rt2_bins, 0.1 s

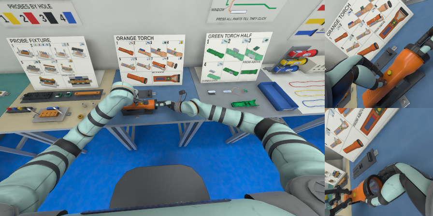R 496 -2 855, 1 100 1, 68 0 -74, 52, tips 13 6 104, 19 71 105, 3 70 105. L 493 102 884, 1 0 -100, -100 1 -1, 1, tips 13 -30 104, 13 -50 105, 6 -37 62. Base. Head -4 48. Camera 133 -7 1350, 56 -4 -83, -7 -100 1

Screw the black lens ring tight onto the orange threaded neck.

0 128 128 128 128 172 128 139 128 128 128 128 128 128 128 128 128 128 128 128 128 128 128 193 128 129 128 128 128 128 128 128 128 128 128 128 128 128
